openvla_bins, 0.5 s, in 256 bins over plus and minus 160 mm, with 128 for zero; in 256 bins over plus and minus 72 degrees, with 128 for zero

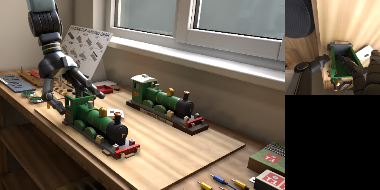R -242 36 904, 26 96 6, 72 -24 65, 22, tips 0 -24 175, 30 118 163, 0 22 178, -30 114 166. Camera 397, 7 -95 -30

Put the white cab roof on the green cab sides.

128 118 125 128 128 128 34 128 128 128 128 130 126 128 126 128 128 125 131
